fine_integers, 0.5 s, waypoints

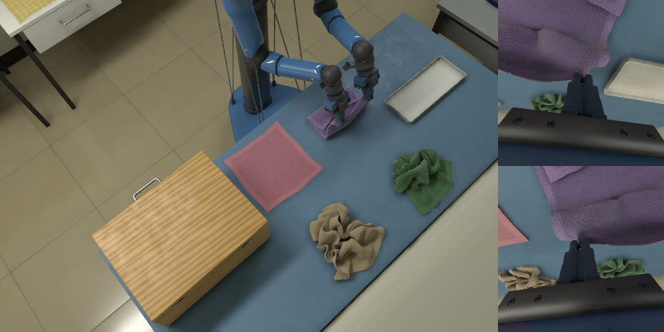R 537 -84 947, 37 0 -93, 1 100 0, 4. L 538 79 948, 37 0 -93, 0 100 0, 5. Base. Camera 1049 -875 2425, -37 23 -90, 65 76 -7
53678,-8404,94736,87,27644,-2,376,53835,7876,94821,29,27678,-40,498,0,0,0

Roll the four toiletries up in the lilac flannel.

41627,-8421,94009,77,26646,-20,377,41700,7804,94039,57,26569,-19,690,15,-28,-1
